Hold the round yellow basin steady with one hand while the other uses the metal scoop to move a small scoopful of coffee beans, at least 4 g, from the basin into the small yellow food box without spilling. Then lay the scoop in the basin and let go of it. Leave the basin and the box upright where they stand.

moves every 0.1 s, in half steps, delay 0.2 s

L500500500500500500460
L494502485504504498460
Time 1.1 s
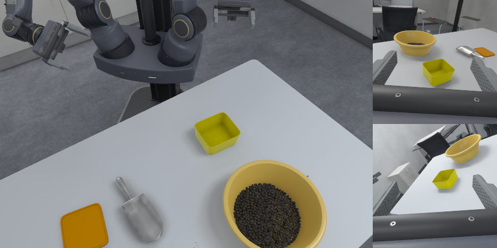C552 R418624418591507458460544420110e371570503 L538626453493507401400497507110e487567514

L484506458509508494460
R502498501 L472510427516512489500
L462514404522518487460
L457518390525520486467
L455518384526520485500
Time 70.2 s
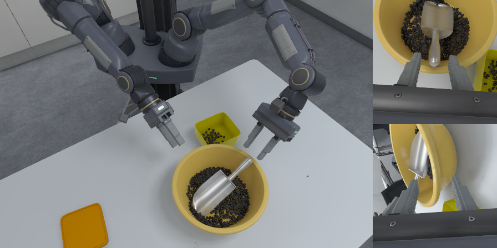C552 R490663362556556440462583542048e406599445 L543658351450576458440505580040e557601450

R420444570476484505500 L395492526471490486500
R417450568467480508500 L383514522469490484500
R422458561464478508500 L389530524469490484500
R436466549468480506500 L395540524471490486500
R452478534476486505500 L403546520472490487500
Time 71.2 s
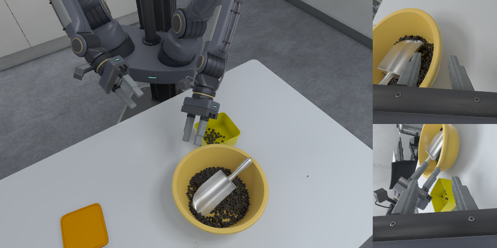C552 R462644386566539436451587502048e390573475 L500665362475558423435549558040e539579462

hold
hold
hold
hold
hold
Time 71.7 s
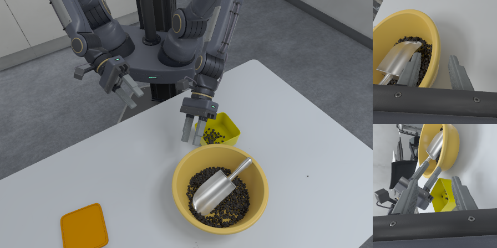C552 R462644386566539436451587502048e390573475 L500664362474558422436550558040e539579461

hold
L494512485
L487526468
L483532460
L485528464
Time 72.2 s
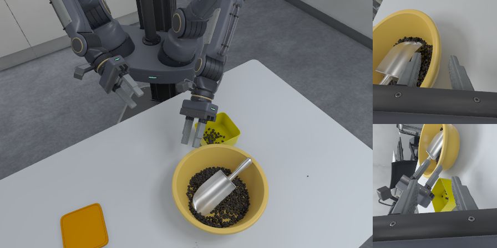C552 R462644386566539436451587502048e390573475 L499666359474558422436550558040e539580459

L487522470
L491516476
L495510486
hold
hold
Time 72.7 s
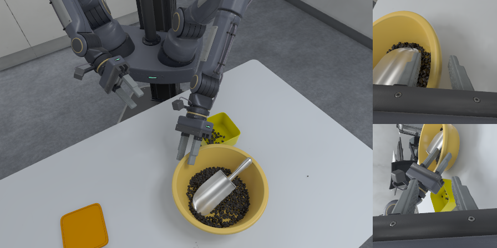C552 R462644386566539436451587502048e390573475 L496673350474558422436550558040e537586448

hold
hold
L499498502498500499496
hold
L498498503500500500500
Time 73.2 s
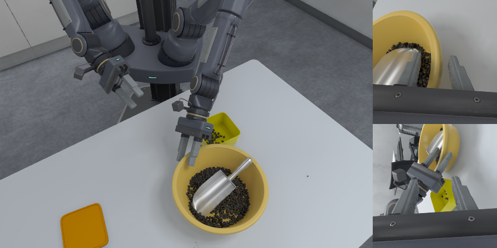C552 R462644386566539436451587502048e390573475 L496674350474557422436550558040e537586447

hold
hold
L499498502500500500496
hold
L499498502500500500496
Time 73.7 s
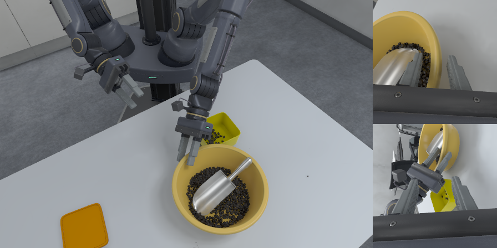C552 R462644386566539436451587502048e390573475 L496674350475557422436550558032e537586447

hold
L499498502500500500496
hold
L500498503500500500496
hold
